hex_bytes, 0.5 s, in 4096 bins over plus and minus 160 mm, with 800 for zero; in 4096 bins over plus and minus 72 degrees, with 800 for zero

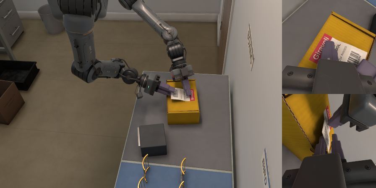R 51 1030 1007, 91 30 -29, 31 -95 -1, 15. L 131 1038 999, 24 66 -71, -95 0 -31, 0. Base. Camera 1142, -6 72 70, 100 9 0

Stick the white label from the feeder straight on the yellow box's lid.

800800800800800800D677FF810802800800800FF1800800800
